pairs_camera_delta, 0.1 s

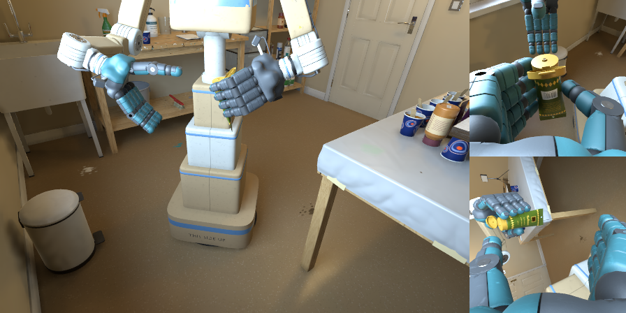R -222 -179 821, 86 45 23, -50 72 48, 156, tips 0 -96 180, 43 93 184, 14 93 184, -14 93 184, -43 93 184. L -26 -183 815, -89 33 30, 10 -51 86, 42, tips 0 38 180, 43 -30 183, 14 -30 183, -14 -30 183, -43 -30 183. Camera 524, 3 -84 -54

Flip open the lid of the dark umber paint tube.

R: position x=-43 y=+16 z=+13 rotation rx=+0.0 ry=+0.0 rz=+0.1 thumb thumb_x=+0 thumb_y=-1 thumb_z=+0 index index_x=+0 index_y=+0 index_z=+0 middle middle_x=+0 middle_y=+0 middle_z=+0 ring ring_x=+0 ring_y=+0 ring_z=+0 little little_x=+0 little_y=+0 little_z=+0 | L: position x=+57 y=+0 z=+13 rotation rx=+2.7 ry=+0.0 rz=-7.2 grip=-15 thumb thumb_x=+0 thumb_y=-6 thumb_z=-1 index index_x=+0 index_y=+2 index_z=+0 middle middle_x=+0 middle_y=+2 middle_z=-1 ring ring_x=+0 ring_y=+2 ring_z=-1 little little_x=+0 little_y=+2 little_z=-1
